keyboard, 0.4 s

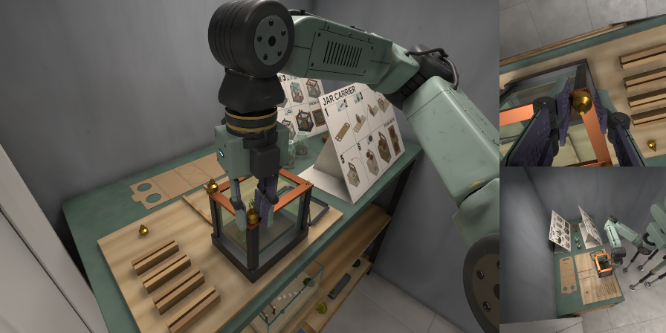R 0 266 285, 0 100 0, -90 0 -43, 26. Base. Camera 444, -1 53 85, 100 1 0

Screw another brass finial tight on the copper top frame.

> q13 x26
